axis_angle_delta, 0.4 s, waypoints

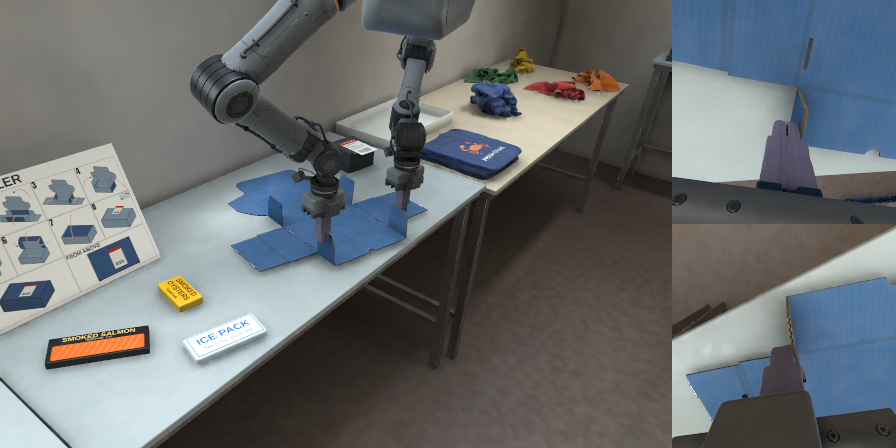R 1 -54 78, 0 -1 -100, 48 88 -1, 0. L 125 184 79, 0 0 -100, -48 -88 0, 0. Base. Camera -369 1272 818, 34 -79 -51, -91 -42 5

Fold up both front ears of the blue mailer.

right position: 2.6 4.9 -3.5; rotation: -0.56 -0.59 -0.58 0.2; gripper: 0.4
left position: -2.7 -4.9 -3.4; gripper: 0.5
base: 0.0 0.0 0.0
